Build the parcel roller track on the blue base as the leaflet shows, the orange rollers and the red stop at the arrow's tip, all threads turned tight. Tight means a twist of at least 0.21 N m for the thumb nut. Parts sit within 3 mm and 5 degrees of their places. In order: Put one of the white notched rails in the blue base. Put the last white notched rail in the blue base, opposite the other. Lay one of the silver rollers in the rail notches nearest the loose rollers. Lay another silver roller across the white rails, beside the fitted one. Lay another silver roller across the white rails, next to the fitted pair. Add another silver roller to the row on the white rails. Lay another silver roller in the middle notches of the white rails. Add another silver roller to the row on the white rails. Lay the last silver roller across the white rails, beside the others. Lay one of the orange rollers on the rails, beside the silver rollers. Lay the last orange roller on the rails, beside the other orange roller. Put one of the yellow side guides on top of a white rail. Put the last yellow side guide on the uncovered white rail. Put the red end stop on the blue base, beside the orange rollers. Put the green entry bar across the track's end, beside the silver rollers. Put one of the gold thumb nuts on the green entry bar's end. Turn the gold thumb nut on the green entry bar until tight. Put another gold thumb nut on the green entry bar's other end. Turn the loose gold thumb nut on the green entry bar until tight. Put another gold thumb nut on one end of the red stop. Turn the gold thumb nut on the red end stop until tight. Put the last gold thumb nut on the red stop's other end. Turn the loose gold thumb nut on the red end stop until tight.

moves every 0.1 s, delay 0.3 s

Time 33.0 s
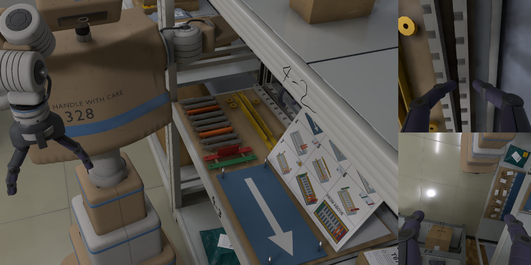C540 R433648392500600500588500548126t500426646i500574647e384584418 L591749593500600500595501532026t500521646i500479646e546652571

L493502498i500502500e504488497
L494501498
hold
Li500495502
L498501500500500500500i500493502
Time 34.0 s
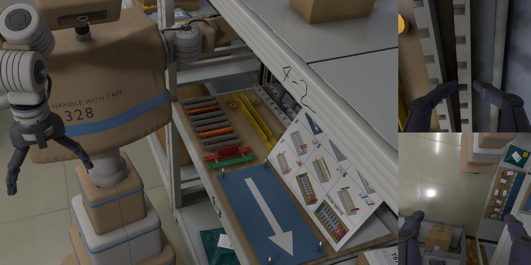C540 R433648392500600500588500548126t500426646i500574647e384584417 L591752593499600500595501533020t500521646i500484645e548649569

Li500488503
hold
Lt500495500i500494502
Li500497501
Lt500495500i500498501
Lt500499500i500498501
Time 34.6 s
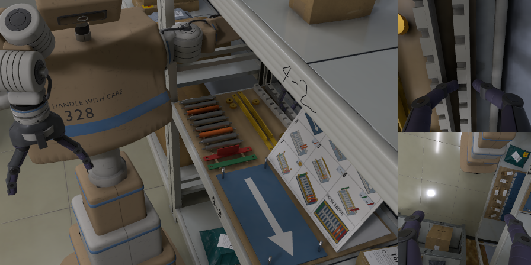C540 R433648392500600500588500548126t500426646i500574647e384584417 L591752593499600500595501533020t500520646i500483646e548649569

Lt500490496i500512496
Lt500480491i500525488
Lt500474486i500534480
Li500533481
L499499500t500474486
L499496500t500475487
L499491500i500533481
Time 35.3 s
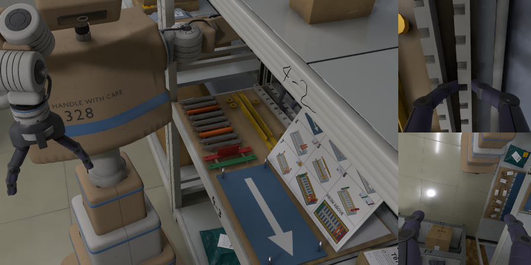C540 R433648392500600500588500548126t500426646i500574647e384584417 L591752593499600500595501533013t500516645i500486645e548649569

L498481500
L498473500
L498469500
L498471500
L498476500
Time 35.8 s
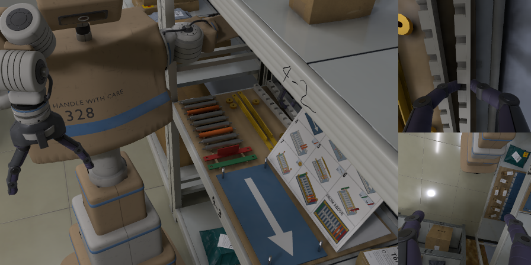C540 R433648392500600500588500548126t500426646i500574647e384584417 L591746593500600501595500533012t500515645i500486645e546644572

L498482500
L499489500
hold
hold
L498498500
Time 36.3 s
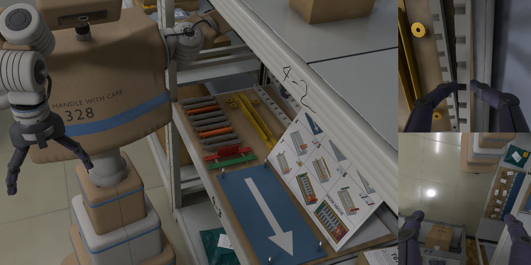C540 R433648392500600500588500548126t500426646i500574647e384584417 L591736593500600501595500533012t500515645i500486645e544638573

B501500500
B506499500
B513498501
B515498502
B511499502
hold
